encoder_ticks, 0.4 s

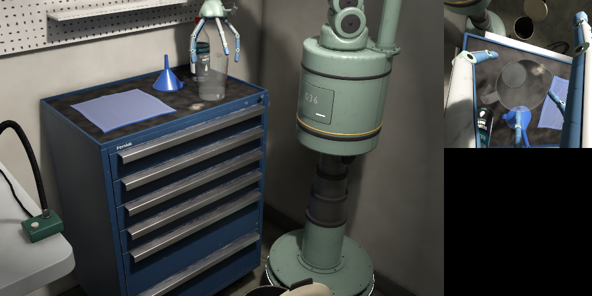R joints 42 10 23 21 -28 22 -14, 284 -345 1095, 16 20 -97, 77 -64 -1, 150, tips 0 -78 192, 138 -45 165, 48 67 192, -48 67 192, -138 -45 165. Torso joints 284. Camera 1262 857 1561, -57 -68 -47, -76 65 0
2527,2165,2312,2285,1731,2302,1888,150,0,-78,192,138,-45,165,48,67,192,-48,67,192,-138,-45,165,284

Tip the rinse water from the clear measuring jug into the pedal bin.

2539,2180,2317,2295,1721,2277,1880,142,0,-77,191,139,-45,165,45,62,192,-45,62,192,-139,-45,165,284
